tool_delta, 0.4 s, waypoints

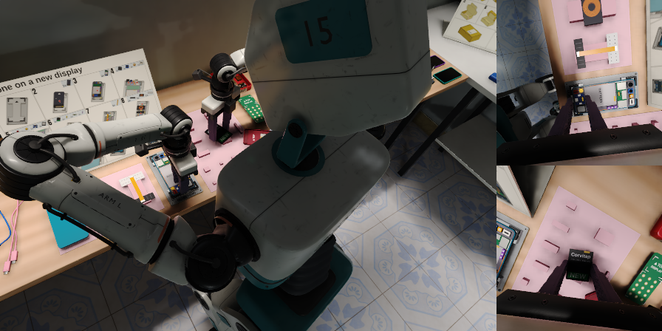R -1 820 720, 0 100 0, 61 0 79, 56. L -100 805 496, 0 100 0, -53 0 85, 30. Base. Camera 1665, 10 81 58, 99 -12 0

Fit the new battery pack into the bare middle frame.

R500500500500500500495 L522508487500500522500 B500500500
